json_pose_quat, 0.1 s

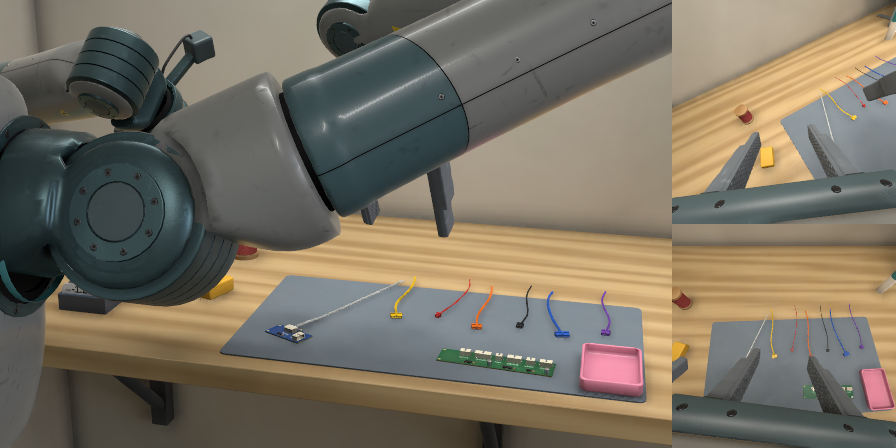R 497 -375 134, 48 -11 -87, -28 -96 -3, 76. L 533 -179 128, 68 -28 -68, -45 -89 -8, 76. Camera -542 -478 456, 94 16 -30, 17 -99 0
{"right": {"position": [0.497, -0.375, 0.134], "rotation": [0.023, 0.957, -0.138, 0.255], "gripper": 0.076}, "left": {"position": [0.533, -0.179, 0.128], "rotation": [0.055, 0.888, -0.227, 0.396], "gripper": 0.076}}

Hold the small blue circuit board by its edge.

{"right": {"position": [0.499, -0.338, 0.097], "rotation": [0.025, 0.959, -0.191, 0.206]}, "left": {"position": [0.491, -0.197, 0.101], "rotation": [0.067, 0.879, -0.215, 0.420]}}
